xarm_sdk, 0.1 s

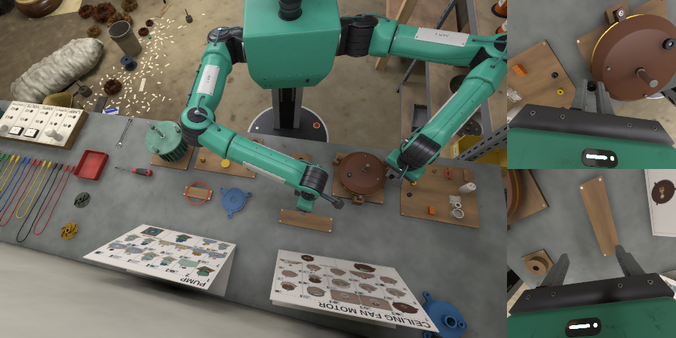R 632 46 934, 0 0 -100, 93 -36 0, 80. L 534 361 909, 0 1 -100, -72 -70 -1, 16. Base. Camera 864 -38 1810, -38 -11 -92, -2 99 -12
right.set_servo_cartesian([632.0, 45.9, 934.2, 180.0, -0.2, 68.9])
right.set_gripper_position(619)
left.set_servo_cartesian([534.3, 361.1, 908.8, -179.6, 0.3, -45.8])
left.set_gripper_position(123)
base.move(0.0, 0.0, 0.0)

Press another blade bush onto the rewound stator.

right.set_servo_cartesian([631.9, 45.9, 934.1, 180.0, -0.2, 68.9])
left.set_servo_cartesian([533.4, 326.0, 902.1, -180.1, 0.1, -46.3])
left.set_gripper_position(0)
base.move(-0.1, -0.1, 0.0)
